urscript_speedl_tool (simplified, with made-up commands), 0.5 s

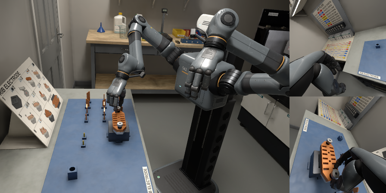R -85 524 897, 0 100 1, -45 1 -90, 18, tips 16 23 123, 26 70 125, 6 44 75, -13 40 66. L 180 274 604, 1 100 0, 52 -1 86, 35, tips 17 -21 124, 26 -72 125, 6 -72 124, -13 -40 67. Base. Camera 650, 4 45 89, 100 -9 0

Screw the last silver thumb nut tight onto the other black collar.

right: speedl(in_tool([0.006, 0.005, 0.000, 0.01, -0.02, -1.42]), a=5)
right: rq_move(209)
right: set_thumb([0.000, 0.000, 0.000])
right: set_index([0.000, 0.000, 0.000])
right: set_middle([0.000, 0.000, 0.000])
right: set_ring([0.000, 0.000, 0.000])
left: speedl(in_tool([0.000, 0.000, 0.000, 0.00, 0.00, 0.00]), a=5)
left: rq_move(163)
left: set_thumb([0.000, 0.000, 0.000])
left: set_index([0.000, 0.000, 0.000])
left: set_middle([0.000, 0.000, 0.000])
left: set_ring([0.000, 0.000, 0.000])
set_base([0.000, 0.000, 0.000])
